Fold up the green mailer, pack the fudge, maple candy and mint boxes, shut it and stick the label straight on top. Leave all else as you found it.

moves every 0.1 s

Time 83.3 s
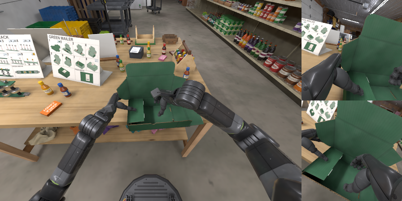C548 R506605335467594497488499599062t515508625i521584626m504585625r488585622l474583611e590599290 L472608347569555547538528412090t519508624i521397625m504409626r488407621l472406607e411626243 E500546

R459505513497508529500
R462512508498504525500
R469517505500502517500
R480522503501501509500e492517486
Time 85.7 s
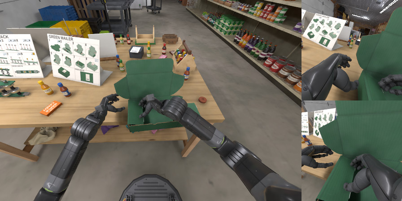C548 R486617338436577497495499600061t515509625i521584626m503586625r488585622l473583611e582613280 L458616347564556552550521416064t515484624i521395624m504415625r488410622l472409609e411626235 E500546

R497510498500501498500 L508504496502500505500t500503501i500508501m500505500r500505500
R495511499500502497500 L506499496500498505500i500510501m500502500r500504500l500504500
R493511499500502497500t499499499 L505499496500497505500i500510500l500503500
R492511499500502496500m501500500 L505499496500498505500i500511500
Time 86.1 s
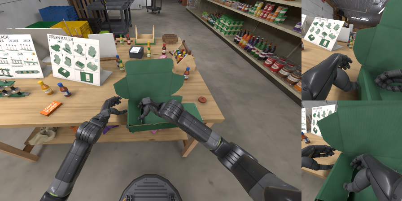C548 R484621338438579498496500600060t516509625i521584626m503584625r488585622l473583611e579615279 L460618346559560554550525417059t515487625i521406626m504420625r488418622l473416609e414628233 E500546

R491511499500501496500 L505499496500498505500i500511500
R490509499500501496500t498500500 L505499496500498504500t500499500i500501500m500501500
R490508500501501496500 L506499496500498504500t501482497i500506500m500505499
R489507499501501496500 L506499496500499504500t502469492i500513499m500508498
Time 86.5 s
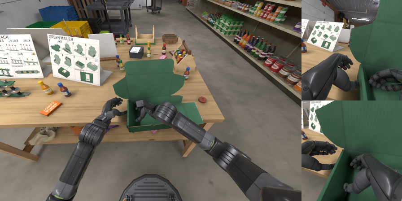C548 R481625337443582499498500600060t514509624i521584626m504584625r488585622l473584611e575616280 L462618344554563556550529419050t514482624i521414626m504421625r488419622l473417609e418629233 E500546

R489505499500501496500 L506498495502499509500t503474493i500515499
R490501499500501497500 L507496493506500516500t500519502i501500500m500495501
R492499500i500500499 L508494493509502521500t499534506i500494501
R493497500500500499500t501501500 L509493493509504522500t500538504
